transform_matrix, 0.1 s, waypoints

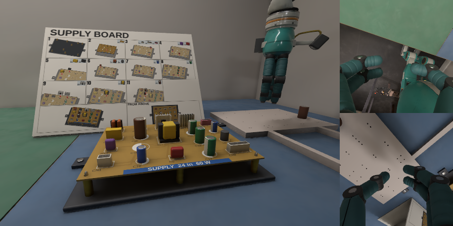R 513 -334 91, 0 1 -100, -76 64 0, 23, tips 0 -21 146, 12 20 147, -12 20 147. L 272 326 202, 0 1 -100, 28 -96 0, 43, tips 0 31 130, 12 -29 130, -12 -29 131. Base. Head -11 15. Camera 186 -18 148, 95 -19 -26, -19 -98 0
right matrix: -0.644 -0.765 0.002 0.513 -0.765 0.644 0.005 -0.334 -0.005 0.002 -1.000 0.091; gripper: 0.023; thumb: 0.000 -0.021 0.146; index: 0.012 0.020 0.147; middle: -0.012 0.020 0.147
left matrix: 0.961 0.275 0.000 0.272 0.275 -0.961 0.005 0.326 0.002 -0.005 -1.000 0.202; gripper: 0.043; thumb: 0.000 0.031 0.130; index: 0.012 -0.029 0.130; middle: -0.012 -0.029 0.131
base: 0.000 0.000 0.000
head: -0.196 0.264

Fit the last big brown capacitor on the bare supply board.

right matrix: -0.775 -0.632 0.004 0.529 -0.632 0.775 -0.003 -0.419 -0.001 -0.004 -1.000 0.089; thumb: 0.000 -0.020 0.146; index: 0.012 0.018 0.147
left matrix: 0.961 0.276 0.004 0.272 0.276 -0.961 -0.005 0.326 0.003 0.006 -1.000 0.203; gripper: 0.042
head: -0.199 0.265
